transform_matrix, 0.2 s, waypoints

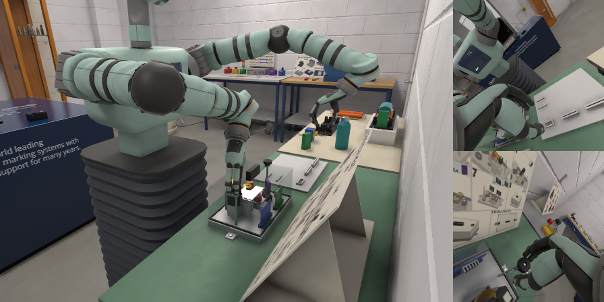R 401 -100 134, 0 0 -100, 24 -97 0, 35, tips 12 16 105, 20 63 105, 5 63 106. L 511 302 213, 0 0 -100, 95 32 0, 35, tips 13 -15 104, 20 -63 106, 6 -63 105. Base. Camera 715 -652 469, -49 80 -36, 85 52 -2
right matrix: 0.970 0.241 0.000 0.401 0.241 -0.970 0.004 -0.100 0.000 -0.004 -1.000 0.134; gripper: 0.035; thumb: 0.012 0.016 0.105; index: 0.020 0.063 0.105; middle: 0.005 0.063 0.106
left matrix: -0.324 0.946 0.002 0.511 0.946 0.324 0.000 0.302 -0.001 0.002 -1.000 0.213; gripper: 0.035; thumb: 0.013 -0.015 0.104; index: 0.020 -0.063 0.106; middle: 0.006 -0.063 0.105
base: 0.000 0.000 0.000

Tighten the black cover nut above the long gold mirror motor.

right matrix: 0.797 0.604 0.001 0.401 0.604 -0.797 0.002 -0.102 0.002 -0.001 -1.000 0.133; thumb: 0.012 0.015 0.105
left matrix: -0.324 0.946 0.003 0.511 0.946 0.324 0.001 0.302 0.000 0.003 -1.000 0.213; thumb: 0.013 -0.016 0.105
